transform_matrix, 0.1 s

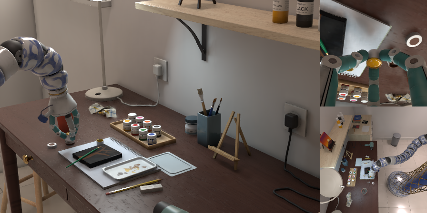R 393 528 65, 8 22 -97, -65 75 11, 21, tips 0 -18 147, 16 10 146, -16 10 146. Camera 997 -959 711, -19 92 -33, 98 19 -2
matrix: -0.758 -0.648 0.082 0.393 -0.620 0.753 0.219 0.528 -0.204 0.115 -0.972 0.065; gripper: 0.021; thumb: 0.000 -0.018 0.147; index: 0.016 0.010 0.146; middle: -0.016 0.010 0.146

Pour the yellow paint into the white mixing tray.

matrix: -0.755 -0.651 0.081 0.395 -0.624 0.750 0.219 0.527 -0.203 0.115 -0.972 0.065; gripper: 0.006; thumb: 0.000 -0.016 0.146; index: 0.013 0.007 0.145; middle: -0.014 0.008 0.145
